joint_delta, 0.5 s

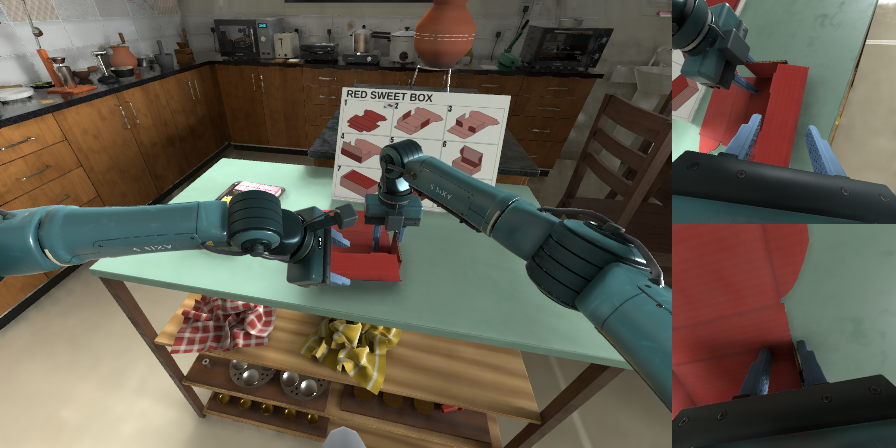R joints 77 10 -72 49 -110 91 37, 609 -99 14, 3 2 -100, -1 -100 -2, 34. L joints 84 36 -91 114 -120 52 -11, 484 0 82, 44 -50 -74, -86 -1 -50, 58. Torso joints 303. Base. Camera 115 2 445, 80 2 -60, 2 -100 0

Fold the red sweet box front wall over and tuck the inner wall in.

R496495494491495496498499 L487480489426509459448486 B500500500
